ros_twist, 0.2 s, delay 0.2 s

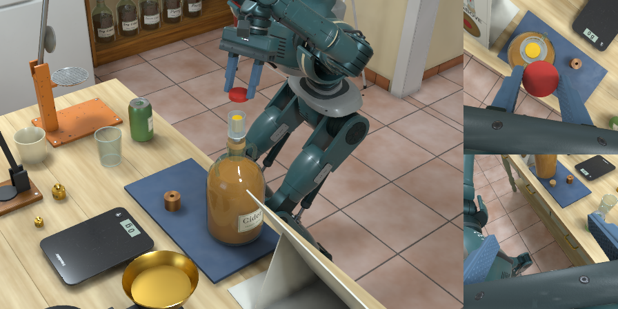R 255 -86 462, 28 77 -57, 96 -24 14, 110. L 485 489 371, 32 21 -92, 54 -84 -1, 42. Base. Camera 1032 1488 1054, -38 -71 -60, -89 46 1

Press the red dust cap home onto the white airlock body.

right_twist: {linear: {x: 0.000, y: 0.000, z: 0.000}, angular: {x: 0.00, y: 0.00, z: 0.00}}
right_gripper: {position: 0.110}
left_twist: {linear: {x: 0.052, y: 0.080, z: -0.016}, angular: {x: 0.00, y: 0.00, z: 0.00}}
left_gripper: {position: 0.032}
cmd_vel: {linear: {x: 0.000, y: 0.000}, angular: {z: 0.00}}
